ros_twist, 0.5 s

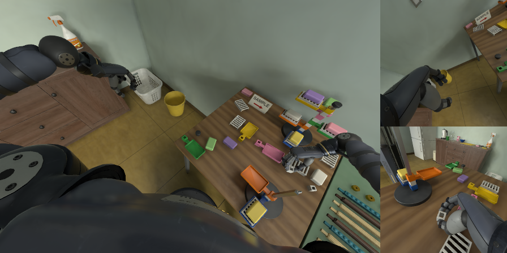R 412 -386 853, -50 4 -87, 8 100 0, 17, tips 14 32 124, 23 64 125, 6 64 125, -10 43 56, -22 42 51. L 429 400 1100, 0 0 -100, -97 26 0, 39, tips 15 -20 124, 24 -74 126, 6 -73 125, -10 -40 66, -21 -39 59. Base. Head 18 57. Camera 117 21 1467, 51 17 -84, 31 -95 0

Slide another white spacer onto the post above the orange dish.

right_twist: {linear: {x: 0.001, y: 0.000, z: 0.052}, angular: {x: 0.00, y: -0.01, z: 0.00}}
right_gripper: {position: 0.003}
right_thumb: {thumb_x: 0.000, thumb_y: 0.000, thumb_z: 0.000}
right_index: {index_x: 0.000, index_y: 0.000, index_z: 0.000}
right_middle: {middle_x: 0.000, middle_y: 0.000, middle_z: 0.000}
right_ring: {ring_x: 0.000, ring_y: 0.000, ring_z: 0.000}
right_little: {little_x: 0.000, little_y: 0.000, little_z: 0.000}
left_twist: {linear: {x: 0.000, y: 0.000, z: 0.000}, angular: {x: 0.00, y: 0.00, z: 0.00}}
left_gripper: {position: 0.038}
left_thumb: {thumb_x: 0.000, thumb_y: 0.000, thumb_z: 0.000}
left_index: {index_x: 0.000, index_y: 0.000, index_z: 0.000}
left_middle: {middle_x: 0.000, middle_y: 0.000, middle_z: 0.000}
left_ring: {ring_x: 0.000, ring_y: 0.000, ring_z: 0.000}
left_little: {little_x: 0.000, little_y: 0.000, little_z: 0.000}
cmd_vel: {linear: {x: 0.000, y: 0.000}, angular: {z: 0.000}}
head: {pan: 0.00, tilt: 0.00}
